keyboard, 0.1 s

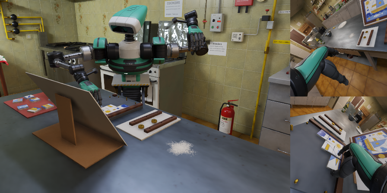R -261 424 1063, 13 98 -12, 70 -18 -69, 41, tips 17 6 124, 16 78 125, 7 45 63, -10 43 56, -22 42 51. L 264 161 1255, 1 99 -16, -3 16 99, 96, tips 15 12 123, 21 -106 124, 4 -106 125, -13 -107 122, -28 -104 102. Base. Camera 468, 0 34 94, 100 1 0

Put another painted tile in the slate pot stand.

R> x1
